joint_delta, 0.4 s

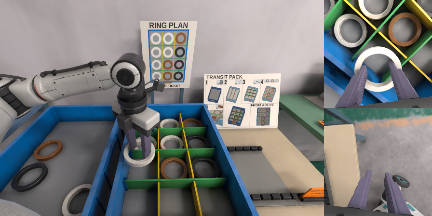R joints 110 84 -96 111 -83 102 -79, 371 -430 954, 0 0 -100, -96 -29 0, 28. L joints 82 58 -72 123 93 -103 55, 374 238 920, 0 1 -100, -17 -98 -1, 48. Torso joints 307. Base. Camera 148 40 1292, 72 38 -58, 47 -89 0

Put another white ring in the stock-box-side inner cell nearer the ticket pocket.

R500501500500501500499500 L495495498500492508502503 B500500500
